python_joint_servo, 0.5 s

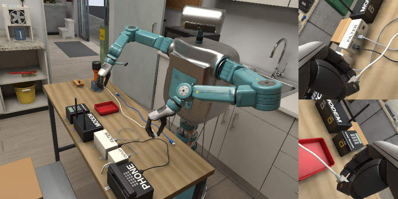R joints 118 73 -122 120 67 -45 28, 483 -310 971, 4 -9 -99, 90 44 -1, 8, tips 16 35 124, 21 59 125, 4 59 125. L joints 111 61 -115 126 55 -53 51, 478 220 971, 4 9 -99, -90 43 0, 8, tips 15 -35 124, 21 -59 125, 5 -58 125. Torso joints 307. Base. Camera 971 788 1520, -54 -70 -46, -82 57 10
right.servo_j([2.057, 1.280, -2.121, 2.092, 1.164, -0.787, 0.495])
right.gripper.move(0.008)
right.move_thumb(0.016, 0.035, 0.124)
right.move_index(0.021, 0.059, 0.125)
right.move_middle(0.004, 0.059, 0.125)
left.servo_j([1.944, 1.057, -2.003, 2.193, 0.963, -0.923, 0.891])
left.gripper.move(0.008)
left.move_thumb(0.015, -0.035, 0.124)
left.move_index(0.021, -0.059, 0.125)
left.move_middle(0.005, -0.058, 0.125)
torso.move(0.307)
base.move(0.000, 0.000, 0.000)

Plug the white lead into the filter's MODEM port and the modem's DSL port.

right.servo_j([2.055, 1.277, -2.121, 2.087, 1.165, -0.785, 0.493])
right.gripper.move(0.000)
right.move_thumb(0.018, 0.055, 0.116)
right.move_index(0.020, 0.046, 0.120)
right.move_middle(0.004, 0.052, 0.122)
left.servo_j([1.943, 1.054, -2.003, 2.189, 0.964, -0.921, 0.890])
left.gripper.move(0.000)
left.move_thumb(0.017, -0.058, 0.114)
left.move_index(0.021, -0.045, 0.120)
left.move_middle(0.004, -0.048, 0.120)
base.move(0.031, -0.006, 0.001)
